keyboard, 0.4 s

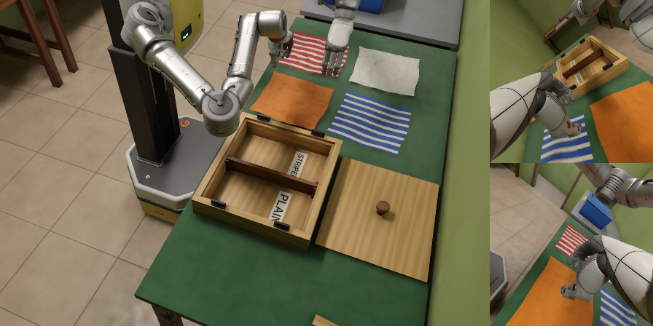R 124 903 1220, 0 100 -1, 42 0 91, 46, tips 14 20 134, 25 82 135, 6 82 135, -11 82 131. L 285 849 1114, 0 100 0, 27 0 96, 50, tips 13 -18 134, 25 -84 135, 6 -84 135, -11 -84 131. Base. Camera 1064, 1 77 63, 100 -1 0

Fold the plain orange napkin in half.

R> x1 L> s10 B -4 11 0.0
